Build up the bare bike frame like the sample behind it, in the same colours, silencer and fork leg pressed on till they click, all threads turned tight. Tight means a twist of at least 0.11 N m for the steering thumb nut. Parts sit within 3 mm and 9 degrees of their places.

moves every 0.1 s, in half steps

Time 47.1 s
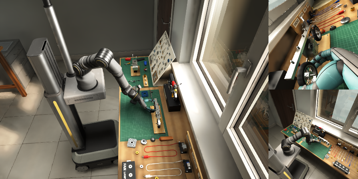C544 R523736459595529513502534406051t512508604i519571605m506571605e451644467

Rt500506500i500497500m500497500
Rt500499500i500501500m500501500
Rt500499500i500501500m500501500
Rt500498500i500502500m500502500
Rt500498500i500502500m500502500
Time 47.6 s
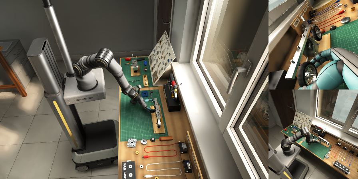C544 R523736459595529513502534406055t512505604i520573605m506573605e451644467

Rt501494500i500505500m500505500
Rt501495500i500505500
Ri500503500
Rt500499500m499501500
hold
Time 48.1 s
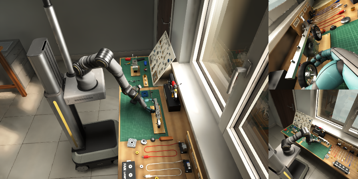C544 R523736459595529513502534406065t513501605i520578605m506578605e452644467

R493498499
R486496498
R475496498
R471494498
R477496497
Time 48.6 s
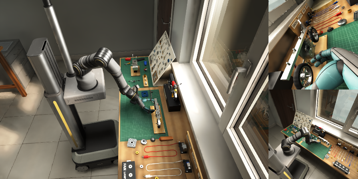C544 R519736459595529513502534406065t512501605i520578605m505578605e450642467

hold
R497500499
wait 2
R487498499
R475496498
R474494496
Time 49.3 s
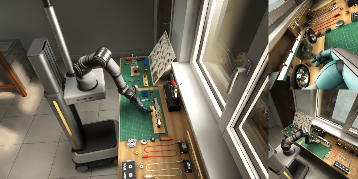C544 R516736459595530513502534406065t512501605i520578605m505578605e449641466

R486496498
hold
hold
hold
Ri500501500m500499500
Rt500498500i498504500m499489498
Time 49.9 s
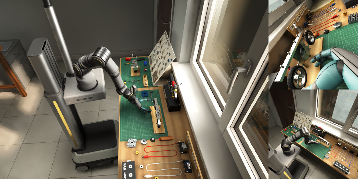C544 R515735458595529513502534406065t512501605i520578605m505577605e448641466

Rt500494500i496508500m499470485
Rt500490499i494509499m499464469
Rt501491498i495507498m501471460
Rt500494499m501486471
hold
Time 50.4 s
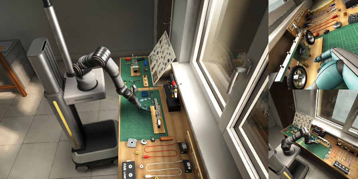C544 R515735458595529513502534406060t513490603i514586605m505537565e448641466

Rt500499500m500499495
hold
R498494505t500505501i499495499m500500499
R497484512t500509500i499489492
R491470524t500511496i500488491
R487458534498500501500t500513490i500489487
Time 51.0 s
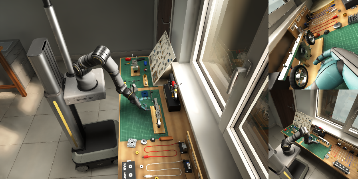C544 R514733460595529513502534406045t513498604i513574600m505537562e447639467

R479456551490502502500t500512487i501490491
R470458570477502503500t500511490i501490495
R459474590464504507500t500511494i500495498
R446494607456506509500t500506498i500496500
R437512620452508510500t500504499
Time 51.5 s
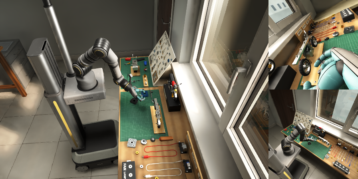C544 R507726475594534505499518402023t513514591i513563591m505537562e449634478

R432522628455508511500t500500499
R432524635462508512500t501504499i501495499m500500498
R432524639469508514500t501502500i500499500m500499500e552560623
R436520642476506515500t500502500i500496499m500500499e521538652
R437514646481506517500i500502500m500500501e487516670
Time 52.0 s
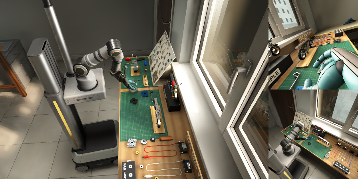C544 R492731503590542490494489401018t514518590i514559591m505536562e462647501

R442508646484504518500e464504658
R444504647489504520500e449500638
R446500646492502521500e447502613
R449496647494500522500e446504596
R453494647496498526500e450508579
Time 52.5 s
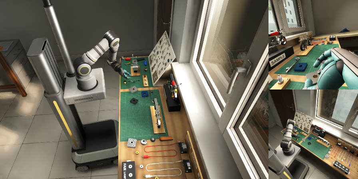C544 R480732535583553483494479402019t513518590i514561591m505537562e453648530

R458492647497496528500e447506569
R462490648500492530500
R469488647503490531500e457514552
R472488645505486535500e459516546
R478488645503482538500
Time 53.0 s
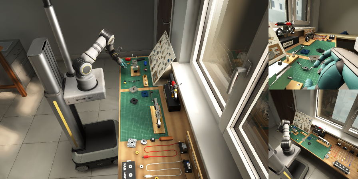C544 R472731567570571487503479402019t513518590i514561591m505537562e443650543

R482492643505478541500
R491496639507474545500
R499510627508472547500
R508530608507468545500
R516548580505474537500
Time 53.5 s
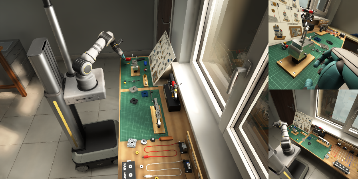C544 R468732597544590500526487404019t513518590i514561591m505537562e439660551

R522560549
R522552525501492508500
R517534508
R509512500502498499500
hold
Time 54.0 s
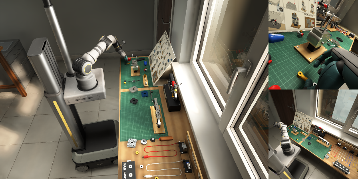C544 R471742604535594504535491407019t513518590i514561591m505537562e438669554

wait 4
R501498497
hold
hold
hold
R503508497500502500500t501505500i500496500
R506518493500506500500
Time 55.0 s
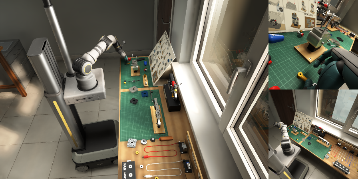C544 R471742603535594504534491407018t513518590i514561591m505537562e438669554

R507530490500508500500i500496500
R509534490500508500500i500497500
R508536492500506500500
R507532497t500497500i500499500
R505528498t500502499i501496499m500500499
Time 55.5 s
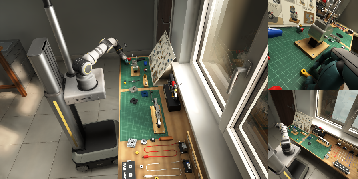C544 R473749602535594502530491405012t514522590i514556591m505537562e438674555

R504522498t500499500i500499500m500500501
R504512498t500504499i500496499m500500499
Rt500500501i499501501m500500501
Rt500502500i500498499m500500499
Rt500500501i500502501m500500501
Rt500499502
Rt500501502i500498501
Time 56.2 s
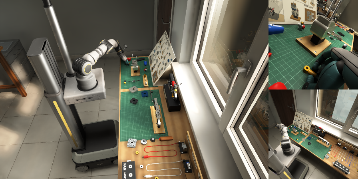C544 R473751602535594503530491405009t515525589i515555591m505536563e437677555

Rt500504501i500495500
Rt500504501
Ri501495500
Ri501495500
Ri501495500
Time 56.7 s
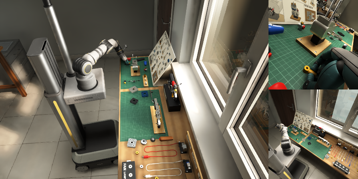C544 R473751602535594503530491405001t515528590i516548592m505536563e437677555

Rt499496501i500495500
Rt500499500i500499499
Rt500502499i500498498m500500498
Rt500505498i501497497m500500497
Ri501496497
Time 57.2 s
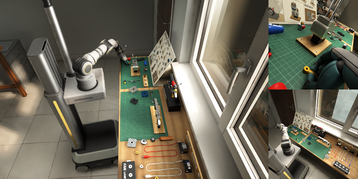C544 R473751602535594502530491405000t515529589i516546591m505536561e437677555

R501502497t500505499i501495498m500500497
Rm500500497
Rt500505499
Ri501495498m500500497
hold
R501500497
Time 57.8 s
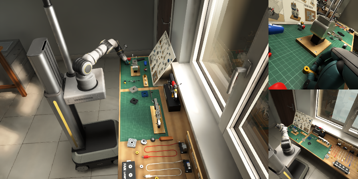C544 R473751602535594502530491405000t515529589i516545591m505537556e437677555

R501488497m500500498
R504474498
R514462507507504497500m500500498
R528456514514508492500t501503499i500497499m500501498
R548452520525514487500t501502499i500498499m500501500
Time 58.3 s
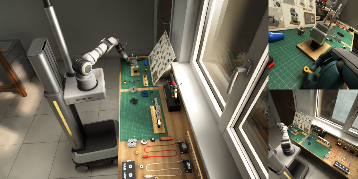C544 R476745604538592506527495404000t515529590i516545592m505537553e438674554

R565446524531518482500
R581434521541524478500m500500502
R590426517545528474500
R599424507551530471500
R602428499553530470500m500500501
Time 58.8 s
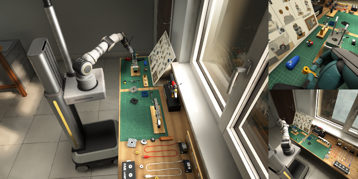C544 R495731608556579524510522403000t515529590i516546592m505537555e442668551

R601430482553530470500
R597430468553530472500
R596432456553530472500
R594438446556532473500
R590446432555532476500
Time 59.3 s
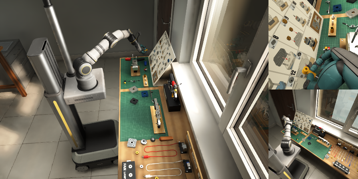C544 R516716601577553535497558419000t515529590i516546592m505537556e450655540

R585452419556530478500
R579460406555528480500
R572466396555528480500
R563474385554528483500
R555480376553526486500
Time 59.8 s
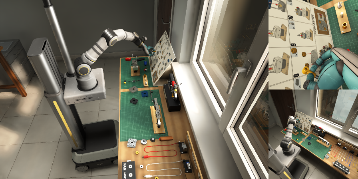C544 R532708583590528534494584446000t515529590i516546592m505537556e453641522

R544490367552524490500t500504499i500497498
R534498363551524493500t500503499
R523506359549522496500i500498499
R516510358547520497500i500497499
R506516355546520500500t501504498i501497498m500500499
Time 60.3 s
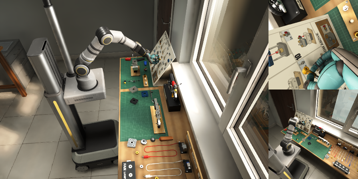C544 R539707550597510524494599485000t515529590i516546592m505537556e449630506

R497522355546520501500i501496498m500500498
R490528354544518505500t501505498i501495497
R485532356542518506500m500500498
R478532357542518506500t500504499i500497499
R471532360544518507500t500502499i500498499m500500501
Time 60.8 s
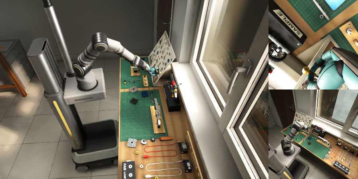C544 R536714519599507513490598518000t515529590i516546592m505537553e445629484

R464530359543516507500
R462532359541516508500
R460532358539516509500m500500501
R456534360539516509500
R449534363540516511500m500500501
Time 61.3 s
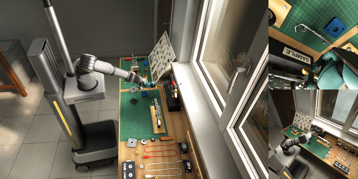C544 R527721489599512504488587547000t515529590i516546592m505537555e432641451

R443536366540516511500
R443534366541516513500
R443534366539516514500
R442532368540516515500
R437530372542516516500
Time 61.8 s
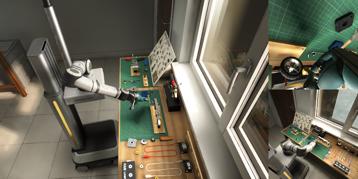C544 R514729461598521497487568572000t515529590i516546592m505537556e410654437

R436528373545516517500
R442524373542516516500e457528491
R469520374535512515500e487532490
R501516377527510512500
R544512391t500503499
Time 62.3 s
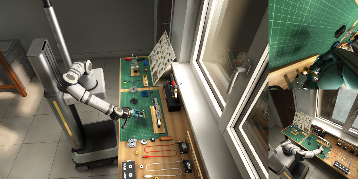C544 R506734434594533495489544589000t515529590i516546592m505537556e403661435

R575508412t501504499i501496498
R588504442m500500499
R580502467t501505498i501495497m500500498
R553500487
R527500497t500506497i501494497
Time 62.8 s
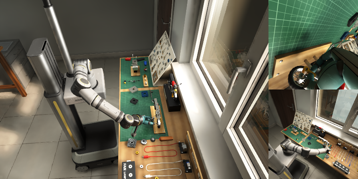C544 R521735423594534496489543590000t515529590i516545592m505537554e419668435

R509498500t500504498i501496498m500501499
Rt500502499i500498499
Rm500500501
Rm500499502
hold
R501500502
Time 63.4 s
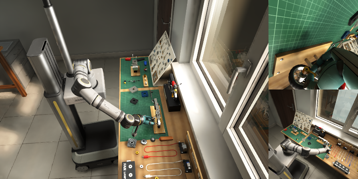C544 R522734423594533495489543590000t515529590i516546592m506537555e420668435

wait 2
R502500504503500501500
R503500503503498503500
R506500504
hold
R505500502
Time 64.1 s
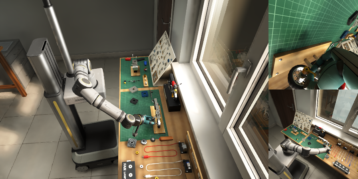C544 R522735424594535497488541590000t515529590i516546592m506537555e421669435

R504500500
R505500502496500500500
R505500502493500499500
R503500503488500499500
R503500503
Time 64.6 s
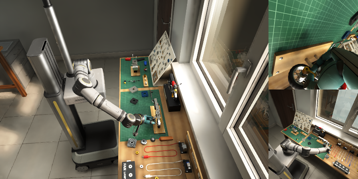C544 R523735424594534495488545589000t515529590i516546592m506537555e421668435

R503500501500500500500
R504498498512500501500
R504498498519500503500
R504498498521500502500
R503498501511500500500
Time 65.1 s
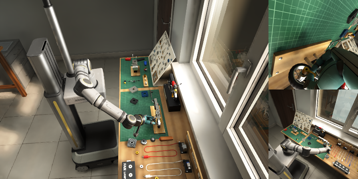C544 R524735424594535498488538592000t515529590i516546592m506537555e423670435

R503500501500500500500
R503500501488500499500
R501500502484500498500e488490499
R501500502
R503498501498500501500
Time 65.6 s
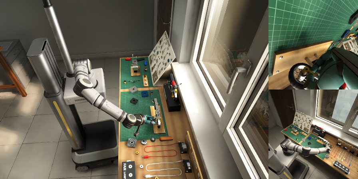C544 R524735424594534496488543590000t515529590i516546592m506537555e422669435

R505500502
R507500501504500500500
hold
hold
hold
Rt500502499i500498499m500500501
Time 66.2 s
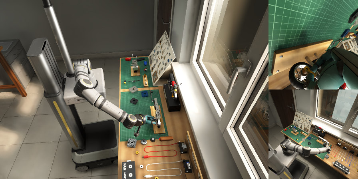C544 R525735424594534496488541590000t515529590i516546592m506537555e423670435

Rt500501500i500499500
Rt500499500i500501500m500500499
Rt500498500m500500499
Rt500498500i500502500
Rt500497500i500503500
Rt500496500i499504500
Rt500498500i499505500m500500502
Rt500500501m500500505
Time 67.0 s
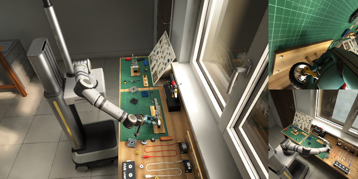C544 R525735424594534496488541590007t515524590i515551592m506537555e423670435

hold
Rt500501500m500500505
R494498501
R485498500m500500503
R481498497495494498500
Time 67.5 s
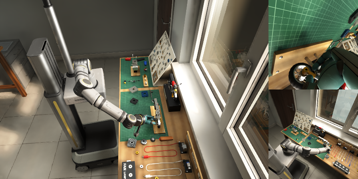C544 R524735424594534496488541590007t515525590i515553592m506537561e422670435

R482498493487488495500
R485496487476478491500
R488492483471470489500
R491492480466466487500
R494492481466466487500
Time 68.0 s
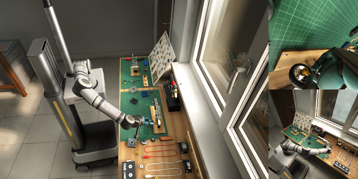C544 R520733421596528507478556580007t515526590i515553592m506537562e421669435

R495494483470470487500
R494494487475474489500
R497496493484484494500
hold
hold
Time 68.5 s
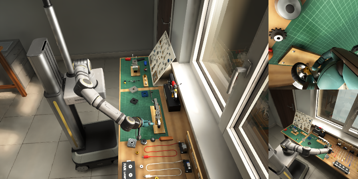C544 R519732419595524518470570565007t515526590i515553592m506537562e423670435

hold
Ri503490502
Ri503495503
Ri502497504
Ri501504505
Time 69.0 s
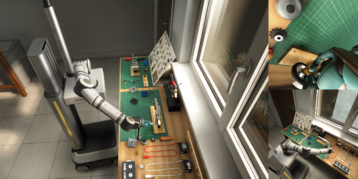C544 R519732419595524518470570565004t515526590i517548596m506537562e423669435

Ri500505505
Ri500505504
Ri500505504
Ri500505504
Ri500505503
Ri500505503
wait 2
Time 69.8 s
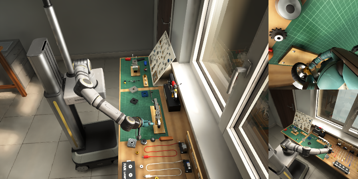C544 R519732419595524518470570565011t515526590i518561605m506537562e423669435

hold
R505498498
R510496498
R513496499
R513496499
R515498500
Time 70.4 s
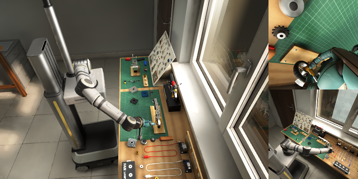C544 R521732418595524518470570565011t515526590i518561605m506537562e424670436

R520498500
R525498502
R529500502i501496499
R532500503i501494499
R535500504i502490499
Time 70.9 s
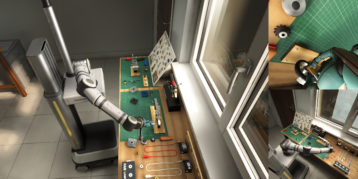C544 R521731418595525519468569565013t515526590i517565605m506537562e427671436

R537500504i501486500
Ri502487501
R526504504i501488501
R518504505i501486500
R509506505i500482498e481504491
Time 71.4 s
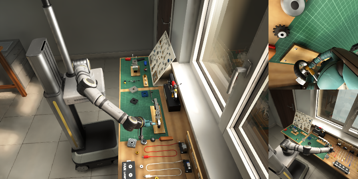C544 R521731418594526520467569565011t515526590i518562607m506537562e427671437

R502504504
R496504502
R493500499i500486497
R495498498
hold
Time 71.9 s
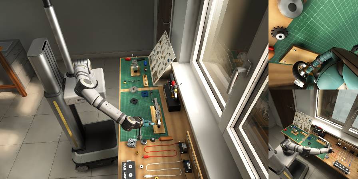C544 R520732419595524519470570565003t515526590i519546604m506537562e423670435

R498500501
hold
hold
R502504504505502496500t499496500i499514502
R501510506508506494500i495527494
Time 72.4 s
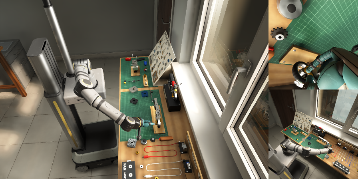C544 R520732419596523518471570566007t515524590i518551605m506537562e422670435

R500516511514510492500i494522487
R502518514518512490500i495512486
R504522518521516489500i498500491
R506524519525518487500i500493497
R515520515518514490500i500495500
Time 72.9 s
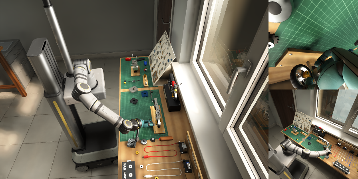C544 R520736422599513510484561578016t514521590i513563591m506537562e418676434

R524512509i500495500
R528504505i500495500
R526500504t500499500i500498500
R516498502t501509497i502490496m500500498
Rt500499500i500498500m499500500
